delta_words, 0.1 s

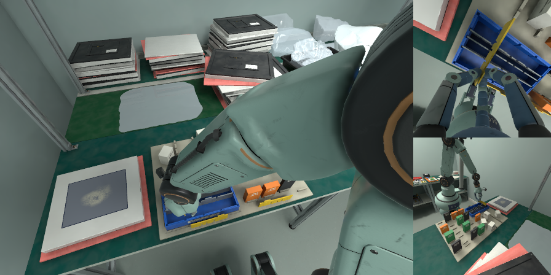R -72 575 222, -10 98 18, 95 4 29, 0, tips 0 -9 147, 6 5 146, -5 5 146. Base. Camera 1437, 0 75 66, 100 0 0

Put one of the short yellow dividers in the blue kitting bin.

R down 11 near 2 tipnear 1 cw 1 close 1t500512493i489492493m513490491 B500500500
